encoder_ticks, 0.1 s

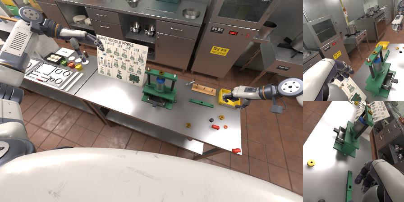R joints 50 76 -65 100 107 -52 -51, 481 -347 985, -1 0 -100, 48 88 0, 21, tips 16 22 107, 17 71 108, 6 44 74, -10 40 66, -22 39 60. L joints 54 58 -33 67 116 -88 -44, 566 375 1143, -14 -42 -90, -59 76 -26, 90, tips 15 6 124, 20 -99 125, 4 -99 125, -12 -99 121, -28 -99 105. Torso joints 808. Base. Head 9 58. Camera 118 11 1505, 52 8 -85, 16 -99 0
2615,2913,1313,3187,3267,1460,1468,21,16,22,107,17,71,108,6,44,74,-10,40,66,-22,39,60,2667,2705,1672,2811,3372,1050,1543,90,15,6,124,20,-99,125,4,-99,125,-12,-99,121,-28,-99,105,808,0,0,2048,2150,2707

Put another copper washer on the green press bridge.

2583,2916,1255,3115,3345,1510,1320,21,16,22,107,16,72,108,6,43,74,-10,40,66,-21,39,60,2669,2705,1672,2812,3372,1049,1545,90,15,6,124,21,-100,125,4,-99,125,-12,-99,121,-28,-99,105,806,0,0,2048,2149,2707
